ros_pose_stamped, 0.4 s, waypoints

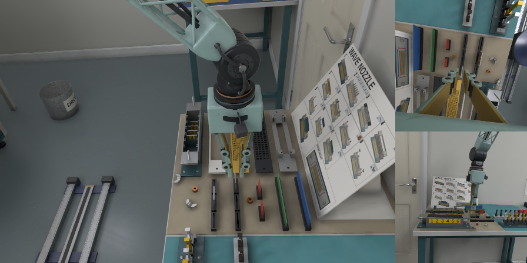R 887 257 87, 0 0 -100, -100 0 0, 16. Camera 868 -335 766, -9 73 -67, 100 4 -9
pose: {position: {x: 0.8865, y: 0.2570, z: 0.0870}, orientation: {x: -0.707, y: 0.707, z: -0.001, w: 0.002}}
gripper: {position: 0.0160}

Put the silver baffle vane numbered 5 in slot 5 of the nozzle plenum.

pose: {position: {x: 0.8843, y: 0.2572, z: 0.0625}, orientation: {x: -0.705, y: 0.709, z: -0.001, w: 0.000}}
